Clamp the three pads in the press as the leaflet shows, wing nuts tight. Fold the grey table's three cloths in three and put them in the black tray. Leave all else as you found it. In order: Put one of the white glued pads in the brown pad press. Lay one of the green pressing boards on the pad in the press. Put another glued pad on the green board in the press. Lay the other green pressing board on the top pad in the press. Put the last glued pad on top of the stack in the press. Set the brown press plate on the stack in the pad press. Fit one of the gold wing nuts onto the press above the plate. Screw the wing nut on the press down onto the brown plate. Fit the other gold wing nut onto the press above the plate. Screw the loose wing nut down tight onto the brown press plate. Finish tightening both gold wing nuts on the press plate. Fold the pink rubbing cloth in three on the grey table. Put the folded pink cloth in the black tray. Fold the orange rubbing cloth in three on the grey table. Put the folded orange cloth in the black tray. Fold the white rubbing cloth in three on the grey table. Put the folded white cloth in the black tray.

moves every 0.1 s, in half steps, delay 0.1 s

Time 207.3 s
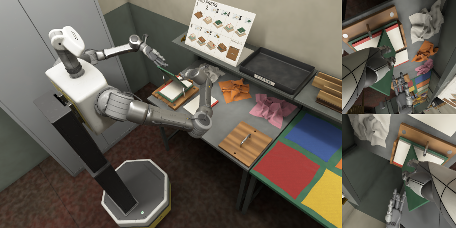C550 R483743554454483587490598515021t530604601i528655604m506628633r485660601e499729420 L453742584585482451485402509021t530395601i529345605m506372633r484335593e325726578

R469514479 L481514468
R471516481 L483516471
R471520481 L485520471
R472522483 L484522473
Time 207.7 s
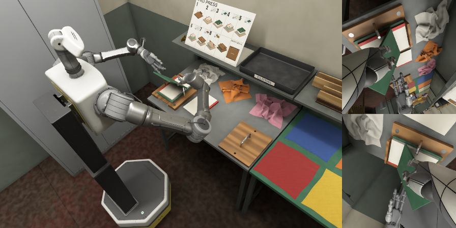C550 R477748548455483587490598515021t530604601i528655604m506628633r485660601e498732414 L447746579585482451485402509021t530395601i529345605m506372633r484335594e318729575

R472524483 L486524473
R474524485 L486526473
R476526486 L488526476
R476526488 L488528476
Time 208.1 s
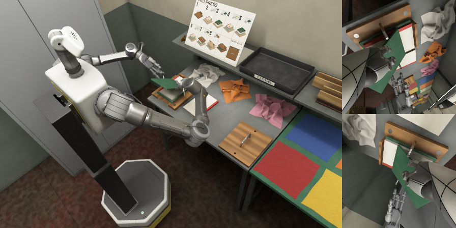C550 R474754545455483587490598515021t530604601i528655604m506628633r485660601e495735410 L444752575585482451484402509021t530395601i529345605m506372633r484335594e314732572

R478528488 L490528478
R480530488 L491530480
R481530491 L495530483
R483532493 L495530483
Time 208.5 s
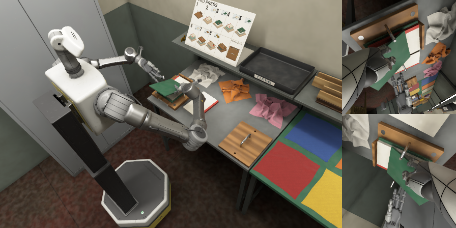C550 R471761542454482587490598515021t530604601i528655604m506628633r485660601e492739408 L441759573585482451484402509021t530395601i529345605m506372633r484336595e312736569

R485530495 L496530485
R487530496 L498528486
R488526498 L500526488
R490524498 L500522488
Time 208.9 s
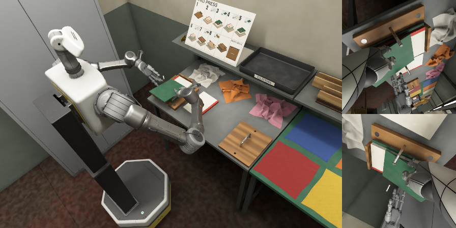C550 R470767540454482587490598515021t530604601i528655604m506628633r484660601e488743406 L440766572585482451484402509021t530395601i529345605m506372633r484336595e312739566

R490520500 L502518490
R492516501 L504514490
R491510503 L503512492
R493508503 L503508492
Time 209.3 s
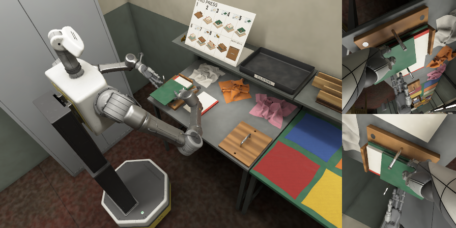C550 R469772540454482587490598515021t530604601i528655604m506628633r484660601e486745406 L439770571585482451484402509021t530395601i529345605m506372633r484336595e312741564

R493504503 L504502490
hold
hold
hold
R496498499 L501500496
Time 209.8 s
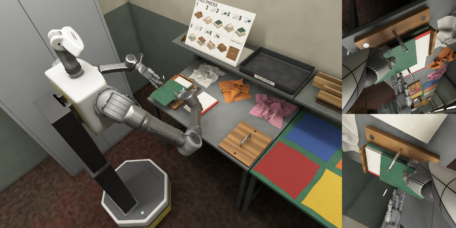C550 R469772540455482587490598515021t530604601i528655604m506628633r484659602e486746406 L439771571585482451484402509021t530395601i529345605m506372633r484336595e312741564

R501500494 L496502501
R506502491 L491504507
R508502489 L488506510
R508500487 L486506512
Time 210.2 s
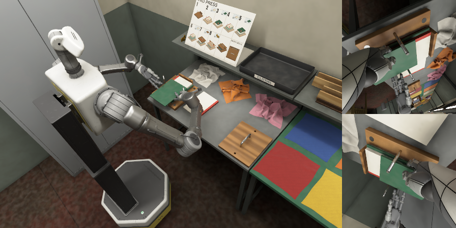C550 R471773538455481587489598516021t530604601i528655604m506628633r482656606e484747405 L437772573585480452483402511021t530395601i529345605m506372633r481342603e312742563

R511500486 L486504512
R511500486 L486502512
R510498488 L486500510
R508498489 L488498508
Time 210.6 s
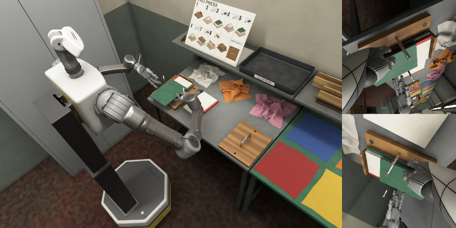C550 R473773536455480587488598517021t530604601i528655604m506628633r481655608e484747403 L435773576585479452482402511021t530395601i529345605m506372633r481343605e311742562

R506498491 L491498507
R503498494
hold
hold
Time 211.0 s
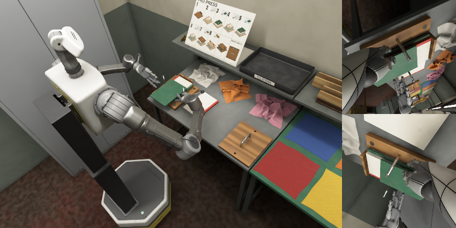C550 R474773535456480587488598517021t530604601i528655604m506628633r481655608e484747402 L433773577585479452482402512021t530395601i529345605m506372633r481343605e310742562

R490498496494496499500 L498498489501504506500
R480498497486492498500 L495498479504508513500
R472496497481488495500 L495496471505510519500
R466498498479484494500 L497498467506514523500
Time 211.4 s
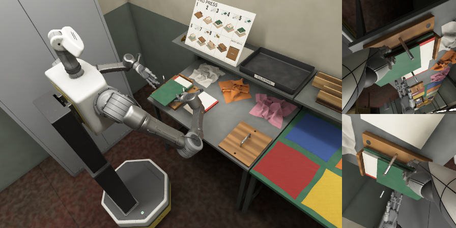C550 R470773535451487586489599508021t530604601i528655604m506628633r481655608e488743404 L433773573585486448490401510021t530395601i529345605m506372633r481343605e309739565

R464498498474482496500 L496498463506516525500
R460498497472482495500 L494498461508518528500
R460498497471482493500 L495498459508518528500
R458498497471480493500 L495498459508518528500
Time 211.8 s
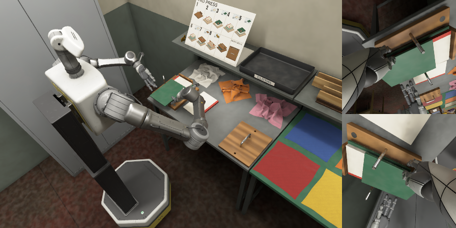C550 R462774534441505581493599489021t530604601i528655604m506628633r481655608e496733411 L432774565579504439510401506021t530395601i529345605m506372633r481343605e312730573

R458498497473480493500 L495498459508518528500
R458498499473480493500 L495498459507518530500
R458498499471480493500 L497498457507520530500
R456498497473482493500 L495498455508518528500
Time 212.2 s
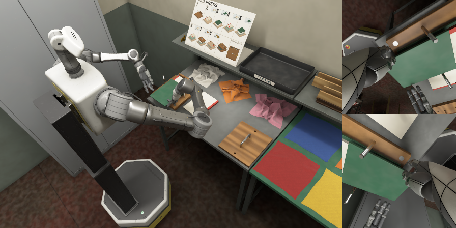C550 R453775534432523569500595469021t530604601i528655604m506628633r481655607e501726423 L431775557568523430530405499021t530395601i529345605m506372633r481343605e319723579

R450500485478486496500 L484500449507514519500
R442502472486490498500 L471504442504508513500
R443504468 L465504443
R446504471 L471504446
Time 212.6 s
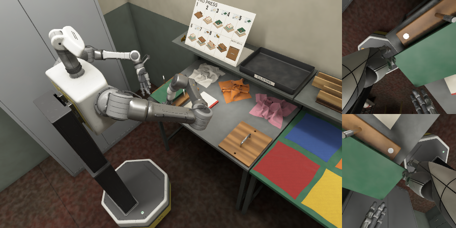C550 R443776529428531562504591459021t530604601i528655604m506628633r481655607e501724427 L426776546561531427540408494021t530395601i529345605m506372633r481343605e320720581

R454504486 L490504454500502500500
R461506504 L505506458
R469506515 L516504466
R475502516 L516504474
